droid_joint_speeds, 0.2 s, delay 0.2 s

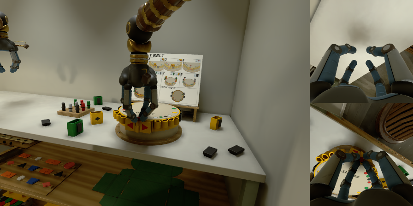R joints 94 68 -131 123 47 -73 -30, 383 -403 114, 0 0 -100, 27 96 0, 19, tips 0 -19 177, 20 0 178, 0 19 177, -20 0 179. L joints 12 27 20 90 -10 -115 56, 640 518 216, 0 0 -100, 0 -100 0, 50, tips 0 35 179, 34 0 178, 0 -35 179, -35 0 179. Torso joints 613. Base. Camera -138 -578 303, 95 21 -25, 23 -97 4

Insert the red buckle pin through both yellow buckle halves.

[-0.13, -0.02, 0.11, 0.11, 0.05, -0.15, -0.03, 0.85, 0.000, 0.000, 0.002, 0.009, 0.000, 0.000, 0.000, -0.003, 0.001, -0.009, 0.000, 0.000, 0.00, 0.01, 0.00, 0.00, 0.00, -0.01, 0.00, 0.74, 0.000, 0.000, 0.000, 0.000, 0.000, 0.000, 0.000, 0.000, 0.000, 0.000, 0.000, 0.000, -0.006, 0.000, 0.000, 0.00]
